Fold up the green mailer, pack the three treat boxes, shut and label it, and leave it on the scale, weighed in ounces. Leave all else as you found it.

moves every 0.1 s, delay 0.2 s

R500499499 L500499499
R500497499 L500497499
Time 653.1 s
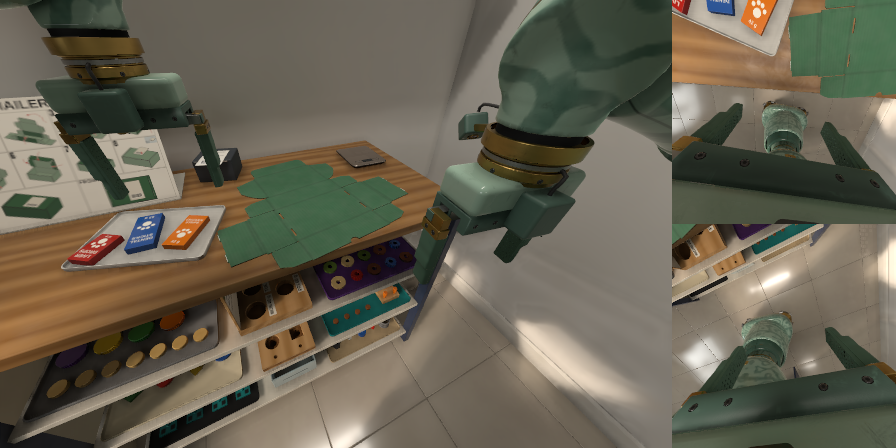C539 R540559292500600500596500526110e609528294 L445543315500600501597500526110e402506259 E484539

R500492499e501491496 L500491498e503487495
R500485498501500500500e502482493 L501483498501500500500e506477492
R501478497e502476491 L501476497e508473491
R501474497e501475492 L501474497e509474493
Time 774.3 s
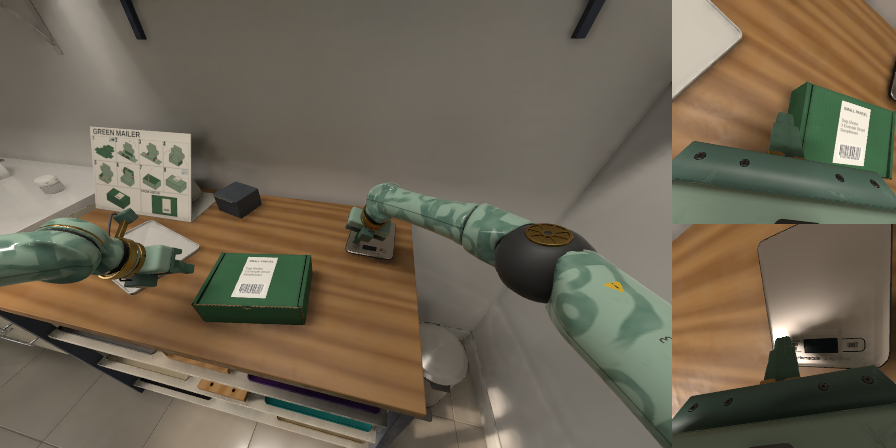C539 R519624372478591536594529485000e562555289 L418606332521582553598479494000e364535250 E511539

R501493499
R504486499
R518486495
R532492491e537485498
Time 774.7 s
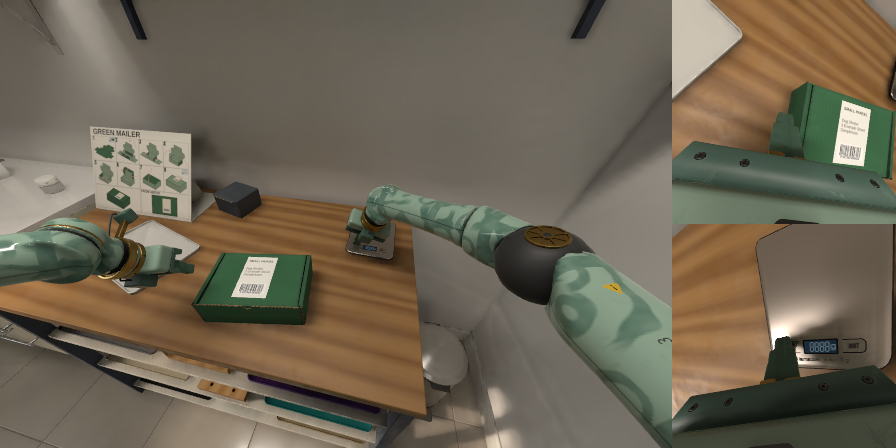C539 R519623372478590537594529485000e563556289 L418606332521582553598479494000e364535250 E511539

R536496491
R530497492
R521498494
R514498496
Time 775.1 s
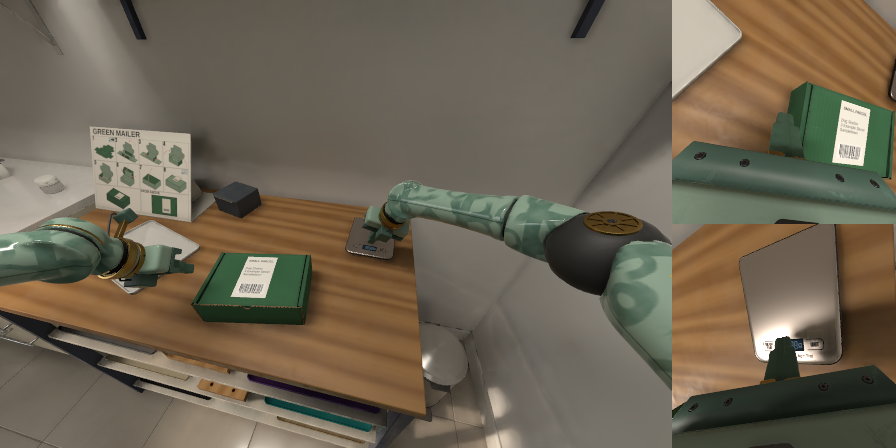C539 R531620369478590537594529485000e575550288 L418605332521582553598479494000e364535250 E511539

R508499497
R505499499
R502500499
hold
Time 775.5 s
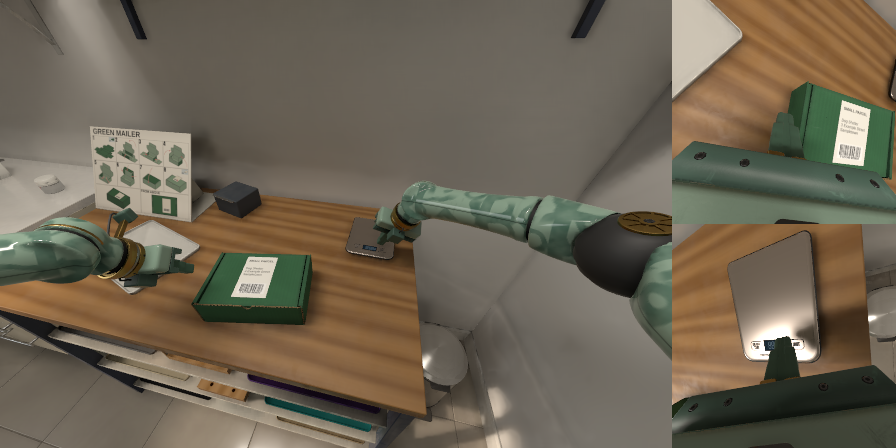C539 R537620367478591536594529485000e582549286 L418605332521582553598479494000e364535250 E511539

hold
hold
R500510500
R500519500
R500515500
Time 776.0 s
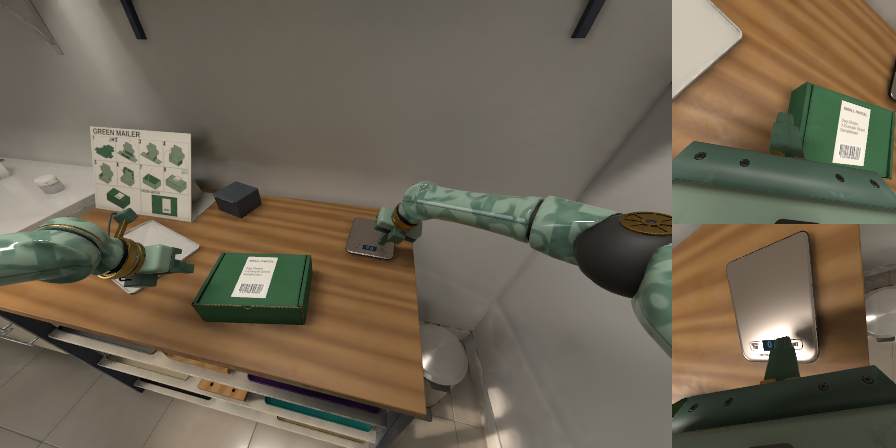C539 R537620367478591536594529485000e583549286 L418605332521582553598479494000e364535250 E511539

R500503499
R500493499
R500488499
R500488500
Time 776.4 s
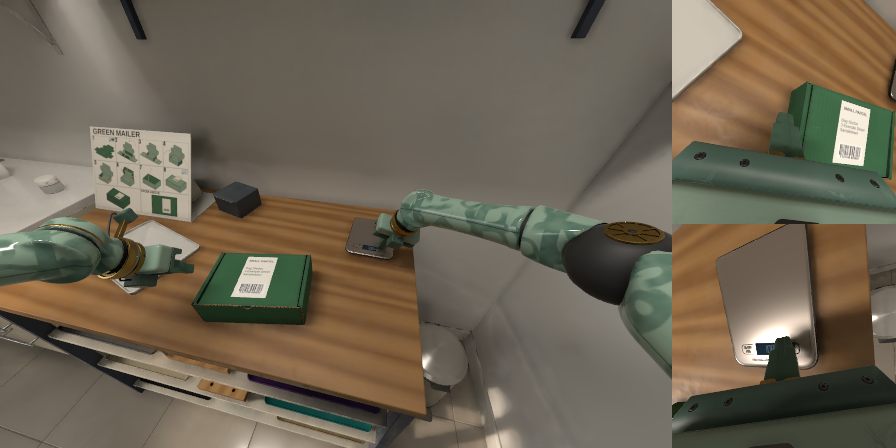C539 R537625367478591536594529485000e582552286 L418605332521582553598479494000e364535250 E511539

R500492500
hold
hold
hold
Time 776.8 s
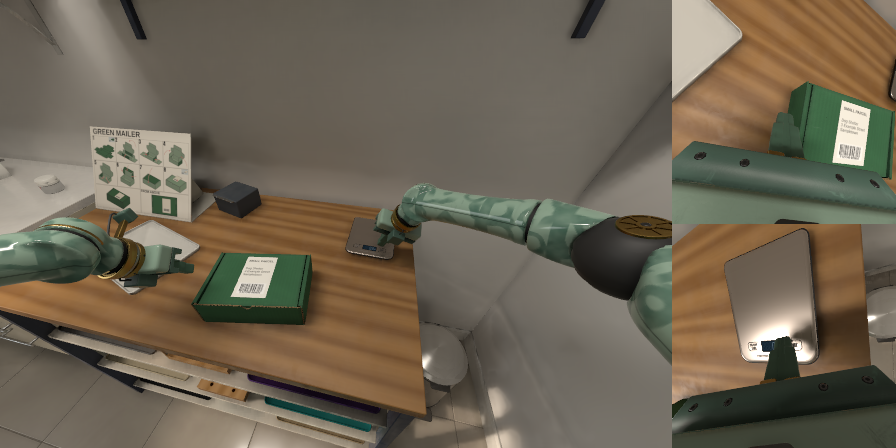C539 R537621367478591536594529485000e582550286 L418605332521582553598479494000e364535250 E511539

R500499499
hold
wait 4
R487488488502500499500e504481498
R475478476504499498500e505466498
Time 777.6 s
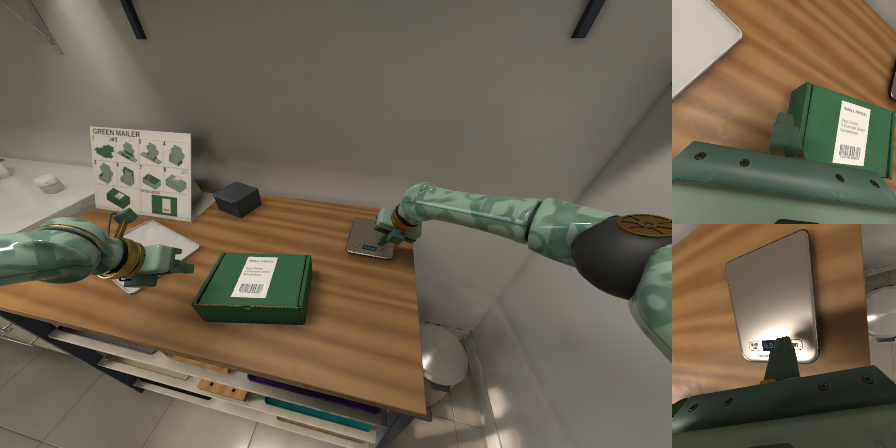C539 R537621367478591536594529485000e583550286 L418605332521582553598479494000e364535250 E511539

R470477469505499497500
R468481468505499497500
R466487468505499498500
R465492467504498498500
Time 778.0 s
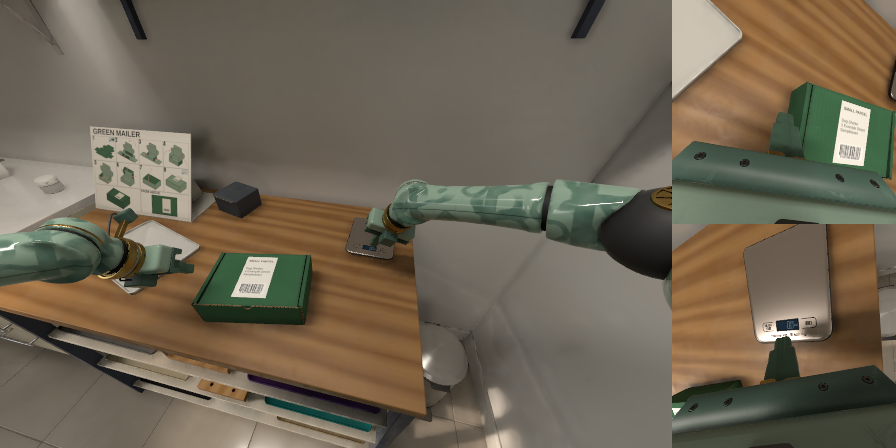C539 R528614360480589541595527487000e584539286 L418606332521582553598479494000e365535250 E511539

R465494466504498498500
R465495467504499497500
R465496467505499497500
R466496467505499498500
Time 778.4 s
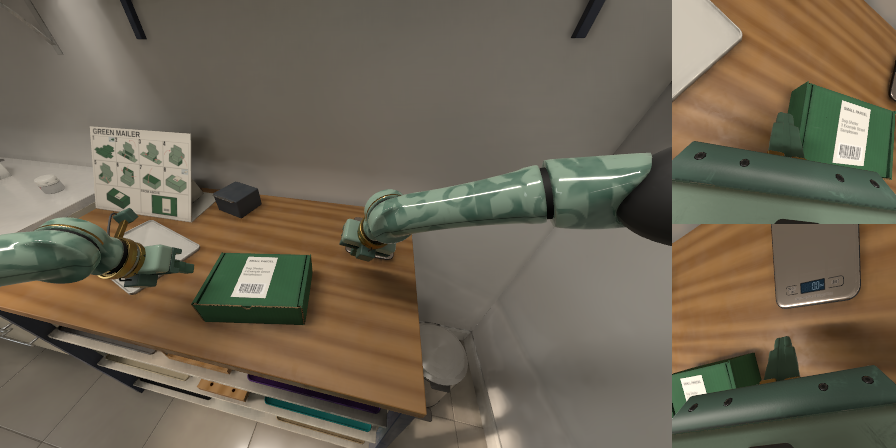C539 R513609346482586547596525491000e578529286 L418606332521582553598479494000e364535250 E511539

R470495471504499498500
R475496476503499498500
R483497483
R489499489501500500500
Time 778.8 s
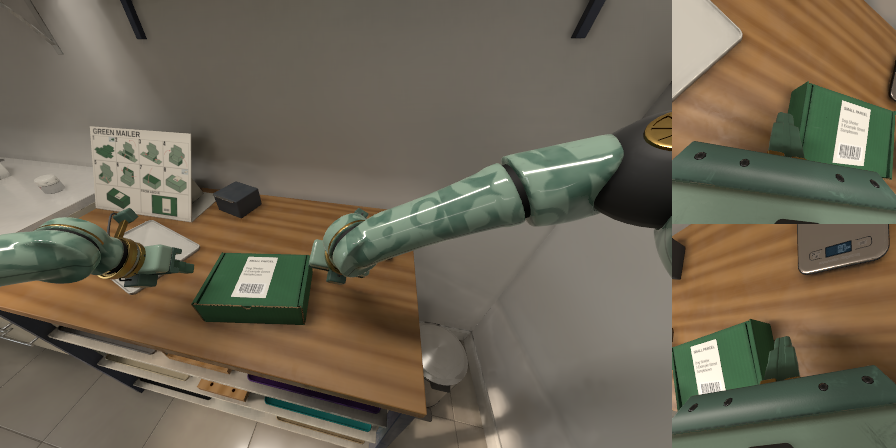C539 R498608333485583553597522494000e566524286 L418606332521582553598479494000e365535250 E511539

R494499494
R497499497
hold
hold
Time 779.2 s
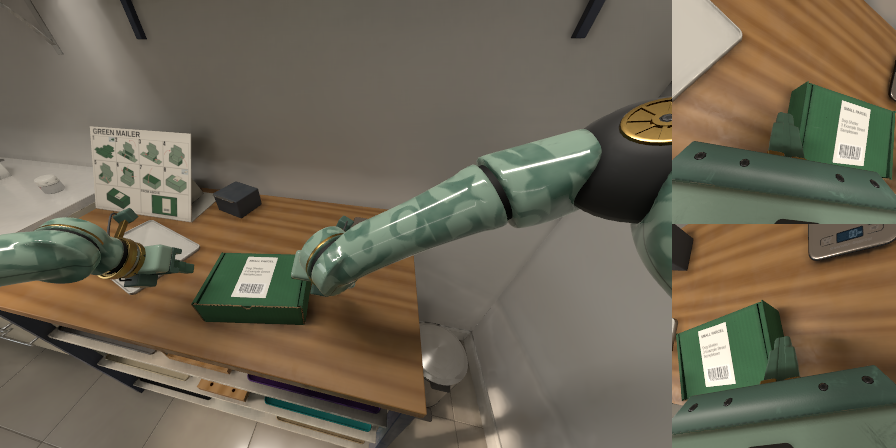C539 R492607328485582555598521495000e561522286 L418606332521582553598479494000e364535250 E511539

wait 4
R501500500
hold
hold
hold
R498516501 L505516500
R496531503501500499500 L511532499
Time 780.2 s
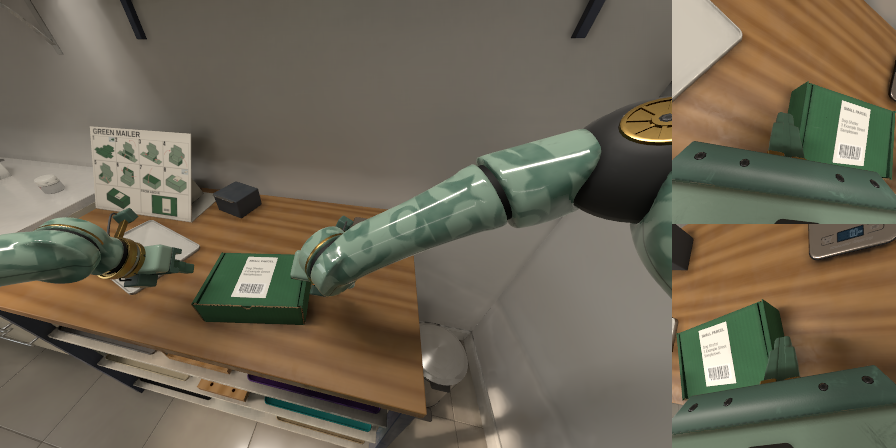C539 R492607328485582555598521495000e561522286 L418606332521582553598479494000e364535250 E511539

R493532503 L513533500
R491523502e494528505 L513523499
R491512500e497520503 L512511498500500500500
R492504500 L510503498
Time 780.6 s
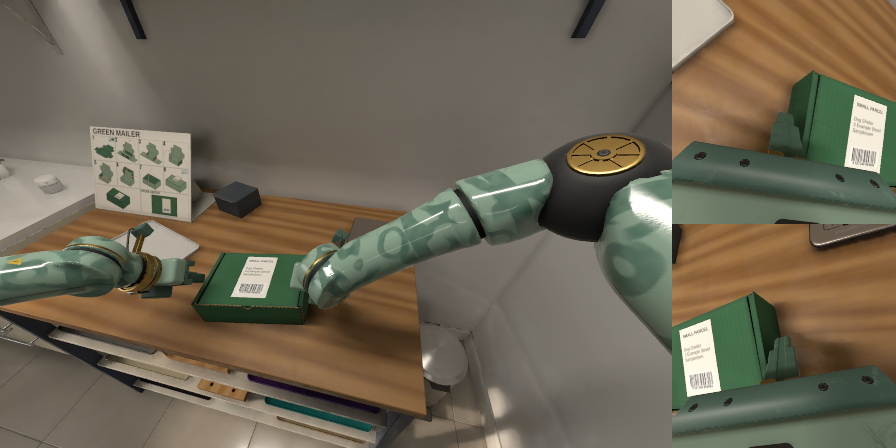C539 R491617329486582555598520495000e557530288 L421616332521582553598479494000e365542254 E511539

R494500500 L505500499
hold
hold
hold
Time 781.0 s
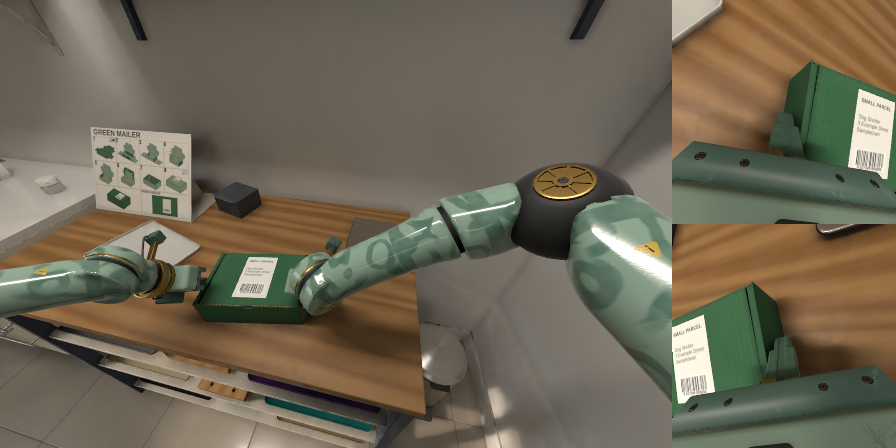C539 R488621330487582556598519495000e556536289 L424619332520582553598480494000e365547257 E511539

R497491499 L503491500
R497482499 L503483500
R497478499 L504478499
R497478498 L504478499
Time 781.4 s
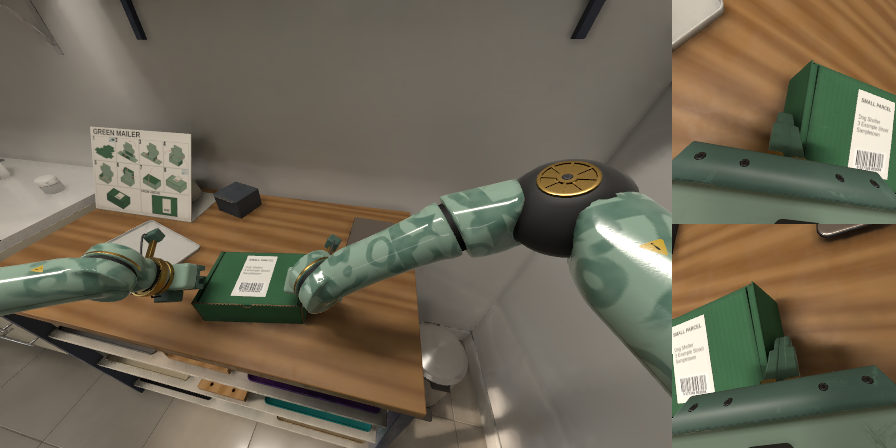C539 R488618329487582556598519495000e556535289 L424617332520582553598480494000e365546256 E511539

R497482498 L504482499
R497486499 L504486500
R497490500 L504490500
R497493499 L504493499
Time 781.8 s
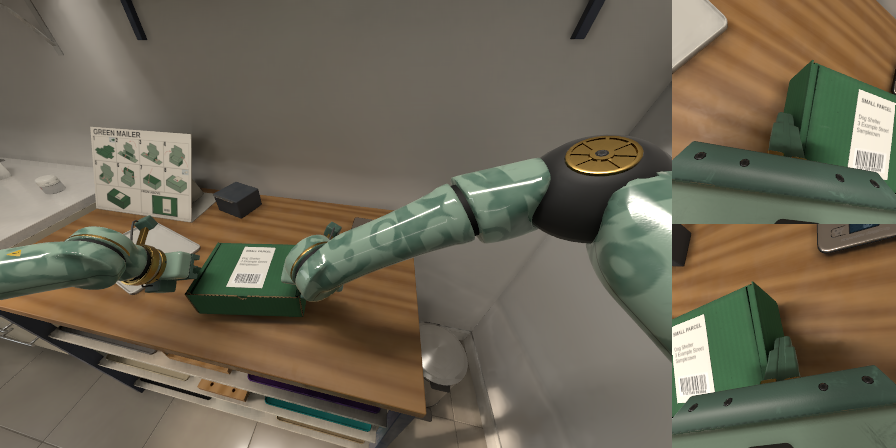C539 R488611329487582556598519495000e557530288 L424609332520582553598480494000e365543254 E511539

hold
R497497499
hold
hold
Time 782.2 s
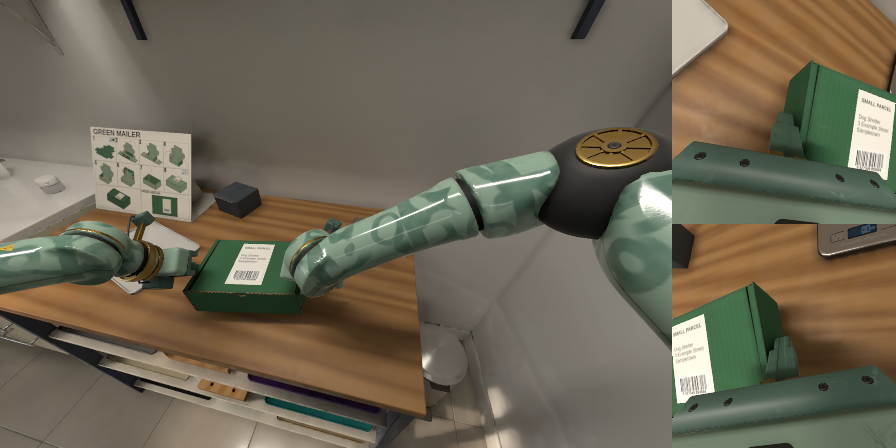C539 R488609330487582556598519495000e557528288 L424607332520582553598480494000e365542254 E511539

R506498505 L513499507500501498500
R516498512500501501500 L523499515500502498500
R525499519500502502500 L533499523500503499500
R531499523500502502500 L538499528500503499500
R533499524500502501500 L541499530500503499500
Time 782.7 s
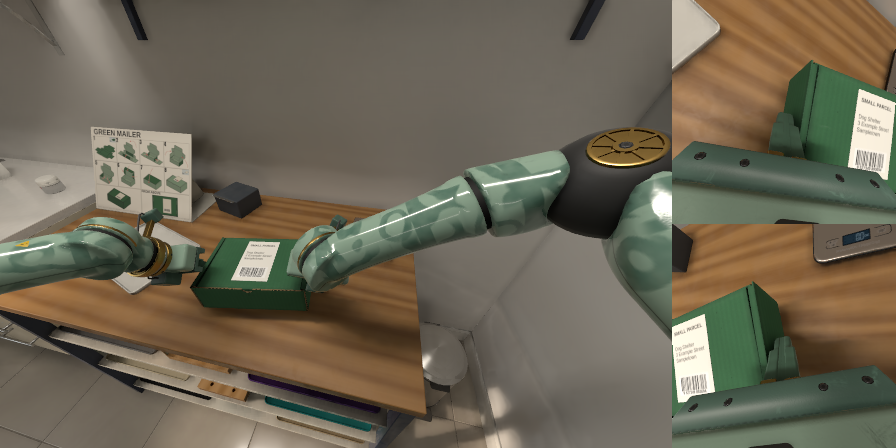C539 R492609332488582556598519494000e561528288 L428608335521582553598480493000e366548258 E511539

R533499524500503501500e523499497 L542499530501503499500
R533499523500503501500 L542499529501503498500
R532499524500502501500 L542499529501503498500e533523536
R532498524500502502500 L542499529501504499500
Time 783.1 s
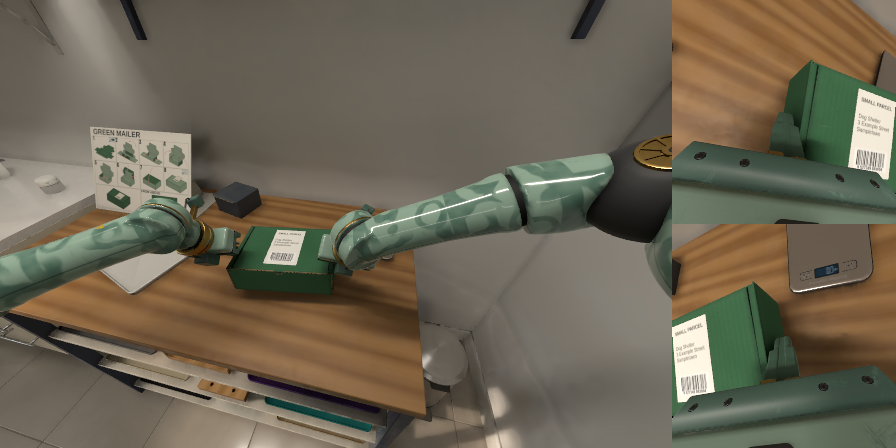C539 R507609342490582556598519490000e572529287 L443608348522583551598480490000e375567274 E511539

R532499523500503502500 L542499529501504499500
R532499524500503501500 L542499529501504498500
R531498525500502501500 L542498529
R531498524500502502500 L542498528500503498500
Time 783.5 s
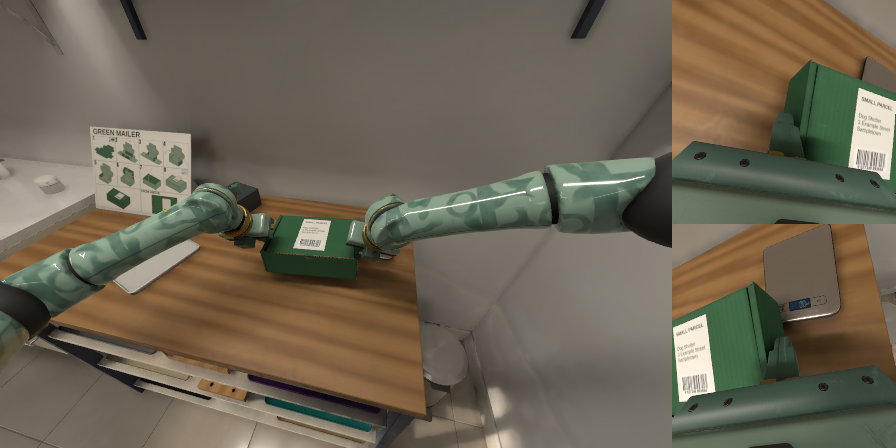C539 R523609352492582557597519486000e581531285 L459608361524583551597481485000e391576288 E511539

R532498524501503502500 L543498528500504498500
R532498524501503501500 L543499528501504499500
R531498525501502501500 L542499528501504499500
R531498525501502502500 L542498528
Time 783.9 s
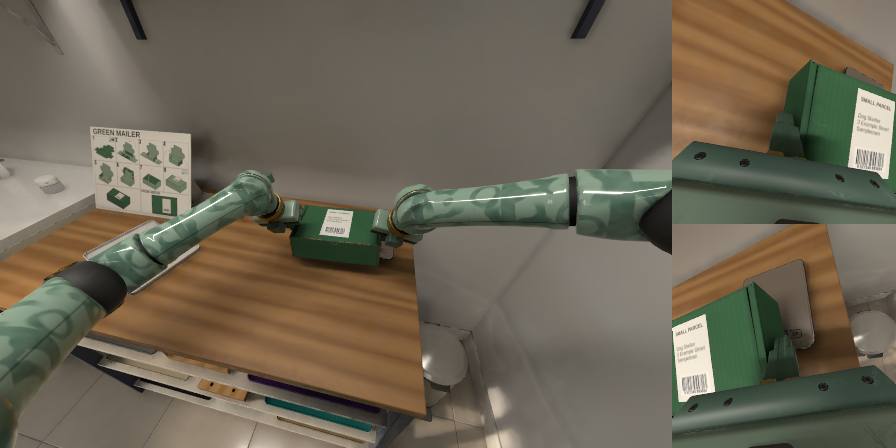C539 R539610362495582557596519481000e587534283 L475608374527583549596480482000e408578299 E511539

R531498525501503502500e503509500 L542498528500503498500
R530498524501503501500 L542498528500504498500
R528499523501502501500 L540499526501504498500
R519505518 L531504518
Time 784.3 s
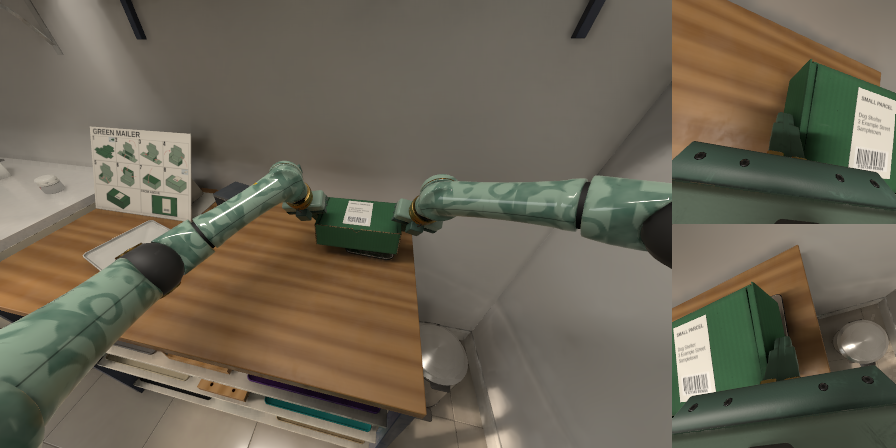C539 R554610373497583556595519477000e590538283 L491609387529583548595480478000e428576307 E511539

R510510511502501501500 L520509509
R501511505 L511511503500501499500
R496509502 L507510500
R494505501 L505505498
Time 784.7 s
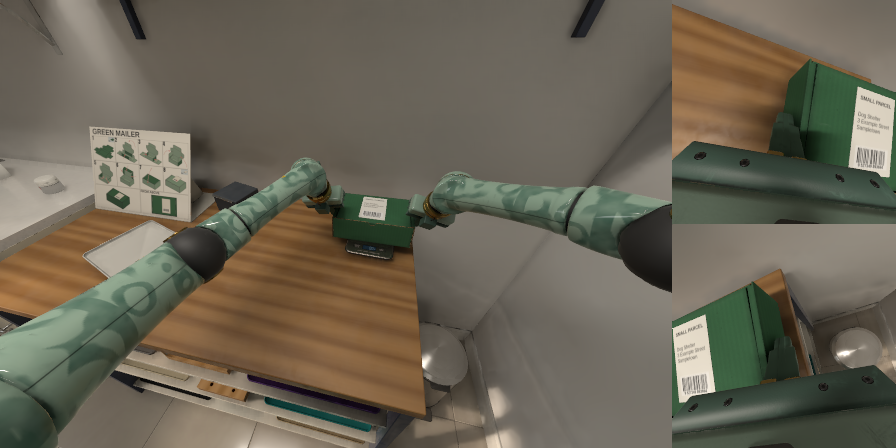C539 R565613380498583556595519475000e589545283 L503612395530582548595480475000e444572309 E510539

L505501497
hold
R494498500
hold
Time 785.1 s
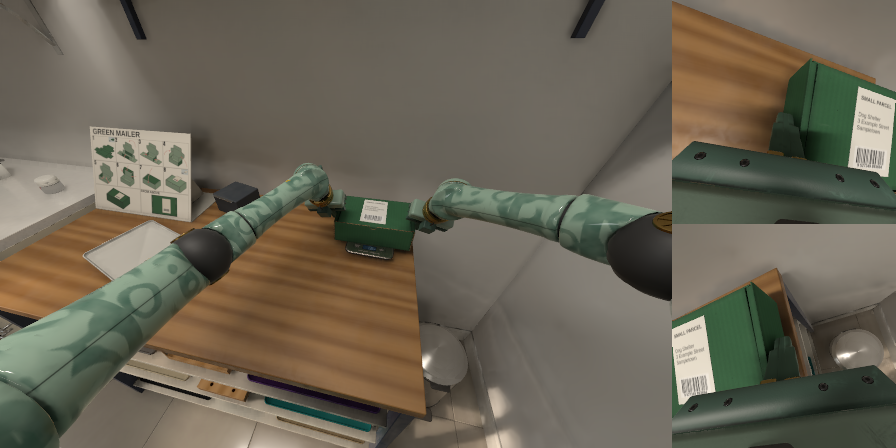C539 R566616380499582557595519474000e589547284 L503614396530582548595480474000e446572309 E511539

hold
R501497498 L498500500
R508494496500500502510 L491497501500501498510
R513479491500500501500 L484481499500500499500
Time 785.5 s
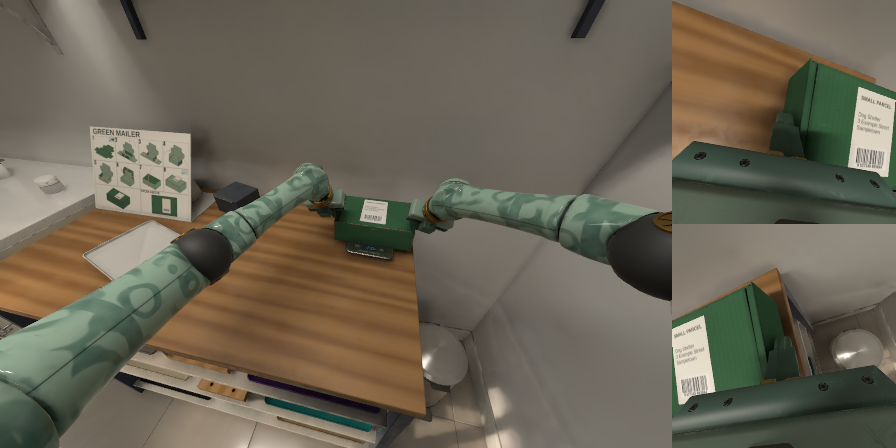C539 R566616380499582557595519474000e589547284 L503614396530582548595480474000e446572309 E511539

R513463486500500500527e522471488 L481464495500500500519
R510453485e521468486 L483454492
R507453485500499500518e518469485 L486453491500500500518
R505459487 L489458493
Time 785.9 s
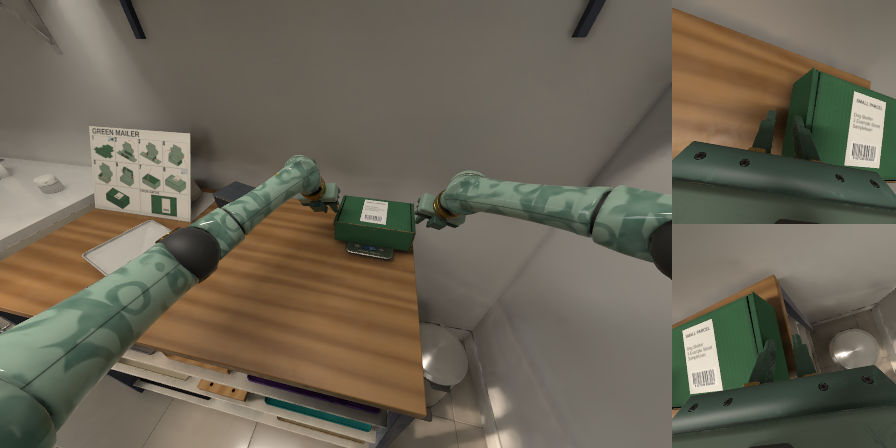C539 R570608377498582557595520474027e596541280 L498607395531582548594479474027e440571310 E511539

R504466490 L491465494
R503475493 L494475495
R501484495 L496484497
R501491497 L498491498
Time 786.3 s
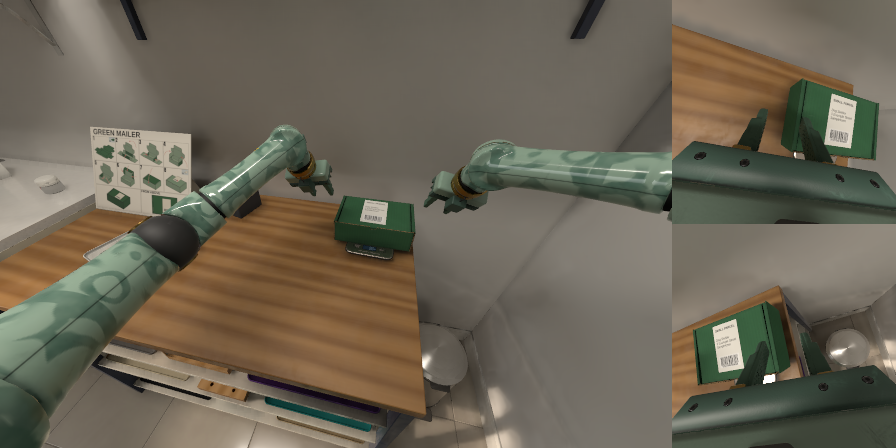C539 R573591372498582558595520475045e602530275 L493590392531582548594479474045e433566311 E511539

R501495499 L499495499
R500497499
hold
L500499499
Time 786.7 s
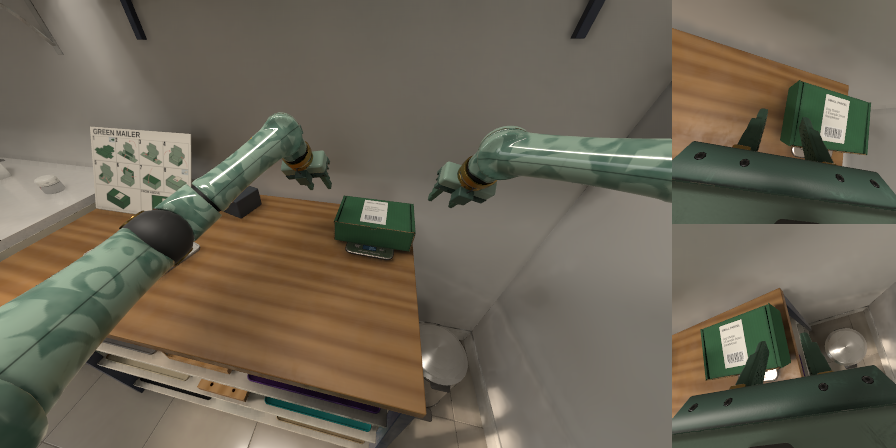C539 R573586370498582557595520475045e603528273 L492585392531582548594479474045e432564311 E511539

hold
hold
hold
hold
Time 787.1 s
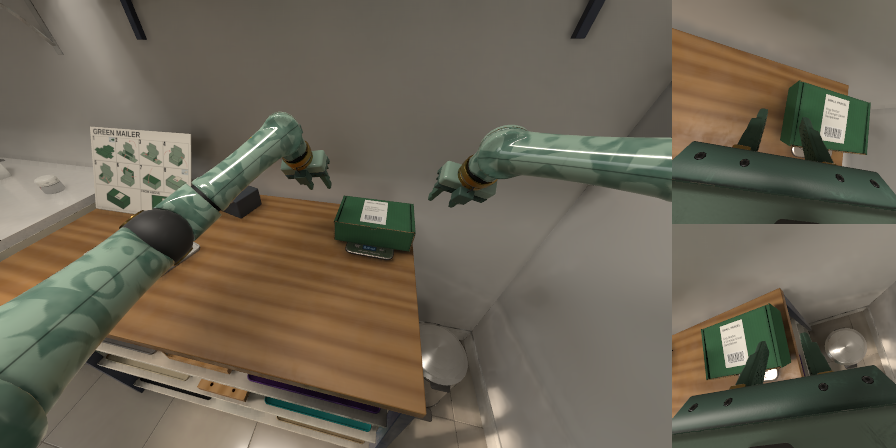C539 R573586370498582557595520475045e603527273 L492585392531582548594479474045e432564311 E511539

hold
hold
hold
hold
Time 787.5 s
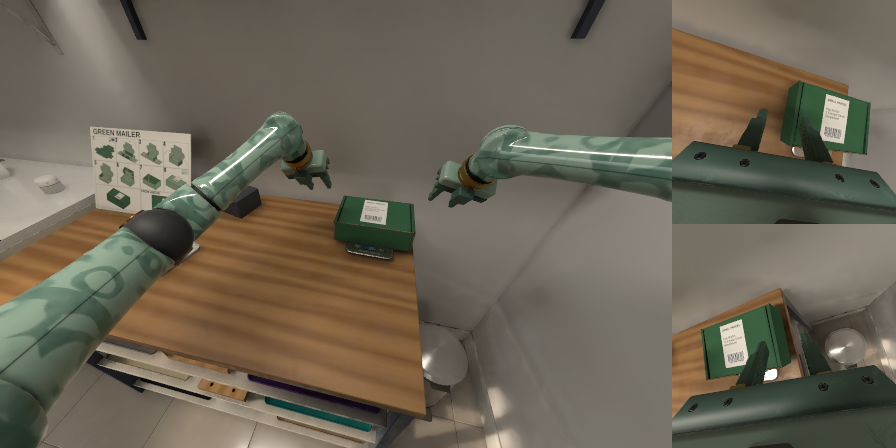C539 R573586370498582557595520475045e603527273 L492585392531582548594479474045e432564311 E511539

done
